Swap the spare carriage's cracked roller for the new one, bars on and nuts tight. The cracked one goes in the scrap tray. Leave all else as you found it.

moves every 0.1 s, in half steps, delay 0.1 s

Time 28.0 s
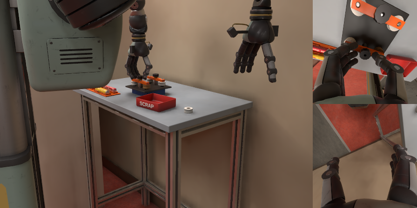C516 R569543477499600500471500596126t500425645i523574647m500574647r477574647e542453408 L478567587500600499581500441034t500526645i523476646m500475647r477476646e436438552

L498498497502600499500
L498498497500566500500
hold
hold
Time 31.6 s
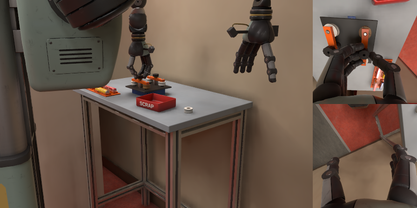C516 R569543477499600500471499596126t500425645i523574647m500574647r477574647e542453408 L477566587500600500427500432022t500519645i523489644m500479647r477489644e413467562

L500498500499396498500m500512496
L500498500500436500500t500492497i500499500m500511496r500499500
L500498500500474500500t500493498i500498501m500510497r500498501
Lt500494498i500497501m500509497r500497501
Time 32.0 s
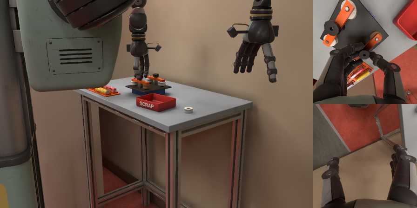C516 R569543477499600500471499596126t500425645i523574647m500574647r477574647e542453408 L478566587500600500479500402022t500519645i523488645m500479647r477488645e412469563

Lm500510497
Lt500495498i500499500m500507498r500499500
L499498498502504499500t500498500i500501500m500502500r500501500
L499498498502506499500t500499500m500499500
L499498498500516500500t500501500i500500499r500500499
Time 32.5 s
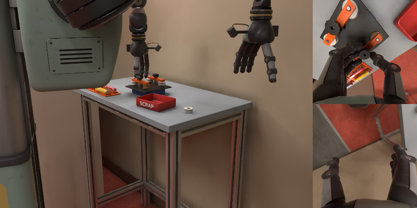C516 R569543477499600500471500596126t500425645i523574647m500574647r477574647e542453408 L478566587500600500479500402023t500521645i523486646m500479647r477486646e412469563

L499498498500532500500i500499500m500499500r500499500
L497498499500564500500t500501500i500498500m500499500r500498500e507490500
L496498498502592499500t500502499i500496500m500497499r500496500
L498496497502604499500t500506500i500491501m500494500r500491501
